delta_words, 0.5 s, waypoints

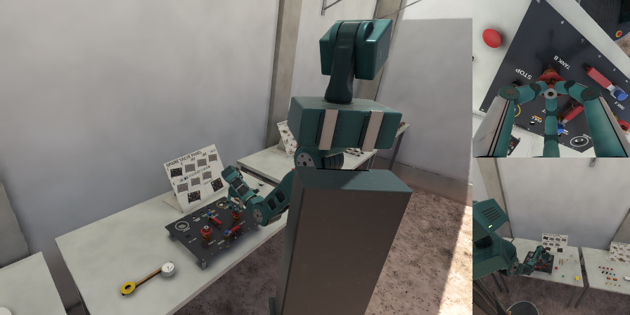R 36 772 1052, -1 100 0, -62 0 -78, 15, tips 0 -16 153, 13 7 152, -14 8 153. Base. Camera 899, 2 42 91, 100 -4 0

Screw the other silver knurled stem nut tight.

R right 0 cw 43 close 14t500500500i501500500m499500500 B500500500
